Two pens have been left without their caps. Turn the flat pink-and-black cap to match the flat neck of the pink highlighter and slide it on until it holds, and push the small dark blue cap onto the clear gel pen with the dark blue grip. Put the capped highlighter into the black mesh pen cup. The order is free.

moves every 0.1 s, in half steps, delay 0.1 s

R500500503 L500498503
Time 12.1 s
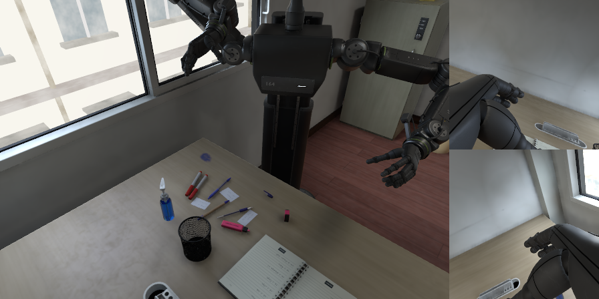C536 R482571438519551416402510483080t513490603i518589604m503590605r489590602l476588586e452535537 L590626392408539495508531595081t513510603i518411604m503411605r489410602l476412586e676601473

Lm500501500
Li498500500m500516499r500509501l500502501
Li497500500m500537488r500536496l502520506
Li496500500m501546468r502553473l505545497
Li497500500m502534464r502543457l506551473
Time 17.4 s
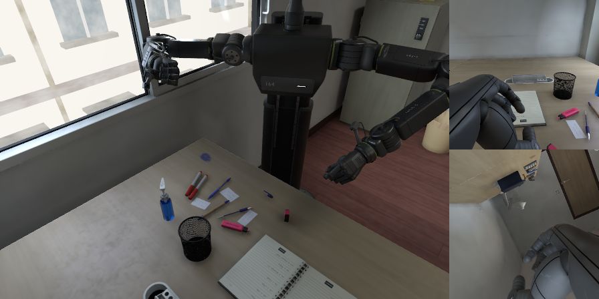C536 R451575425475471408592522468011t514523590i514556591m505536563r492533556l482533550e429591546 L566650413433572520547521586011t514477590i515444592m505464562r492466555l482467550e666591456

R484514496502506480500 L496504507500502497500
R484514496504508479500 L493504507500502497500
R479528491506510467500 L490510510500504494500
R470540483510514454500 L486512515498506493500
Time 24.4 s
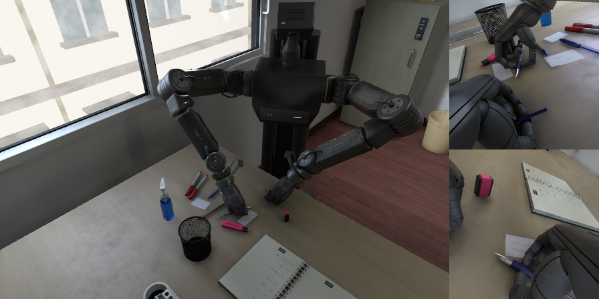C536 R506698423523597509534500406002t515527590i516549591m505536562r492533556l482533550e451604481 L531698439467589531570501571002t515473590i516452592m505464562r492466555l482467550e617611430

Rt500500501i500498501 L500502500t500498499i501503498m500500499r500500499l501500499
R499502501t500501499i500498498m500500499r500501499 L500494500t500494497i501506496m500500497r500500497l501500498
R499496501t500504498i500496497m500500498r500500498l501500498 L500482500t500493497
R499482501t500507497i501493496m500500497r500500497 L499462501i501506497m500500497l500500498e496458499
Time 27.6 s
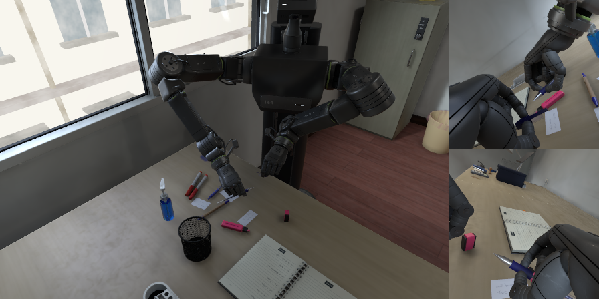C536 R507675423545589489523477405001t515528590i516546591m505537555r492535549l482534544e445592488 L525669436468590471542541581001t516472590i516454592m506462554r491464548l482466544e593594431

R503436503e500442500 L501436501e503440500
R503440503e500444500 L501440501e501442499
R501440501e500444500 L500440500e500442500
R501442501e500446500 L501444501e500444500
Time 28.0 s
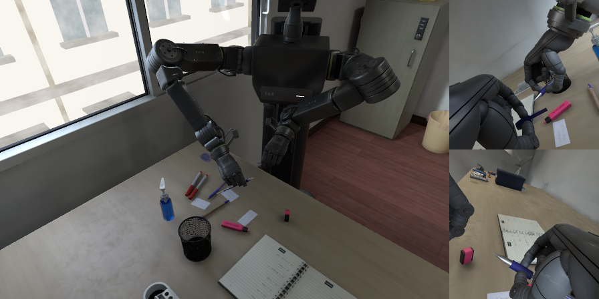C536 R507665423545589489523477405001t515528590i516546592m505537555r492535549l482534544e445582488 L525659437468590471542541581001t516472590i516454592m506462554r491464548l482466544e594584431

R501452501e500454497 L501454501e497452500
Re500470494 L503470503e496468499
hold
hold
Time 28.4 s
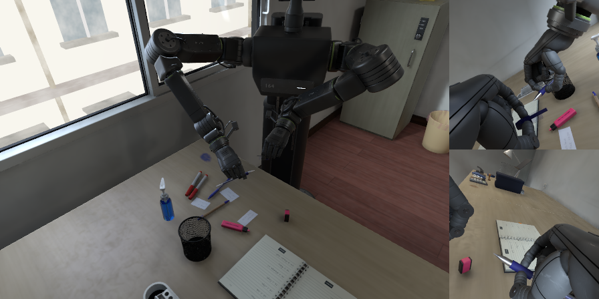C536 R507658423545589489523477405001t515528590i516546592m505537555r492535549l482534544e445574488 L525652437468590471542541581001t516472590i516454592m506462554r491464548l482466544e593576431

L501498501
R501496501
hold
hold
R484498517 L504506493e500496500
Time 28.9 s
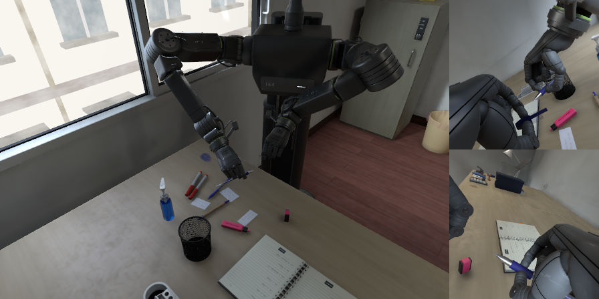C536 R507658423545589489523477405001t515528590i516546592m505537555r492535549l482534544e445574488 L525652437468590471542541581001t516472590i516454592m506462554r491464548l482466544e593575431

R464498535 L505516483e510510495
R437498558500500503500e440522587 L506528470e522530491
R415498576e427534621 L507538460e541552486
R402498586t500504499i501496498l500501500e427542648 L510542452e555562483
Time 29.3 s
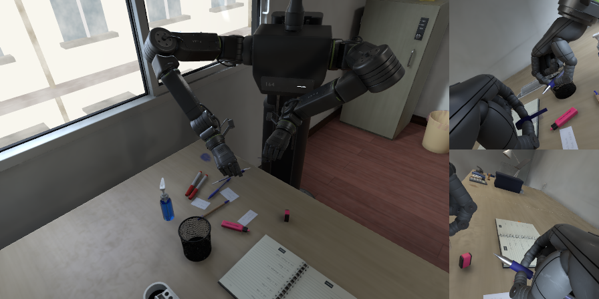C536 R502658427544589489523477405001t515528590i516546592m505537555r492535549l482534544e440574493 L525654434468590471542541581001t516472590i516454592m506462554r491464548l482466544e594576430

R398498591501500501500t500505498i501495497r499501499 L511546450e556568487
R406498585m500500499l500501499 L511542453e552564491
R417498576t500506497i501494497e470534634 L511538459t500495498i501505497m500500501e549560494
R435498560t501507497m500501499e483530605 L509530467t500496499e542550499
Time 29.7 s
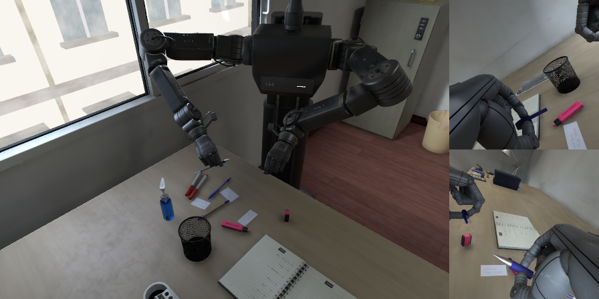C536 R485658441544589489522477405001t514528590i516546591m505537554r491536548l482535544e429582522 L526662426468590471542541581001t516472590i516454592m506462554r491464548l482466544e604588428

R452498545500498503500t501508496i501493496m500501499e491520577 L508522474e531540496
R471498528r500501499 L507514484i501504498e518526501
Rt501508497i501493497
R496498507t501505499i501495498
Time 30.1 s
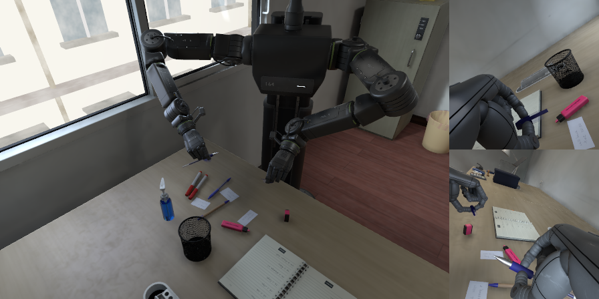C536 R477658448543590489523477405000t514529590i516546591m505538553r491536547l482535543e428585533 L527666422468590471542541581001t515472591i516454592m506462555r491464548l482466544e608593428

Rt501504499i501496498
Rm500499501r500499501
Rl500499501
hold
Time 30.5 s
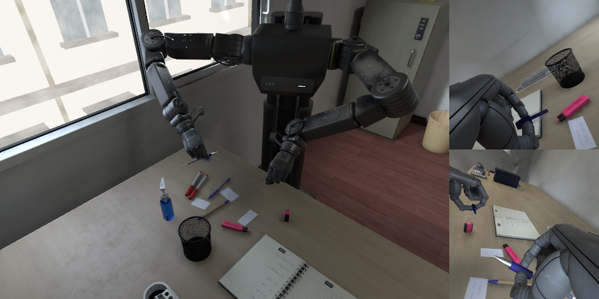C536 R477658449542590489524478405001t514529590i516546592m505538553r491536547l482535543e428585533 L527666422468590471542541581001t515472591i516454592m506462555r491464548l482466544e608593428

hold
R503496503
hold
R504496504
hold
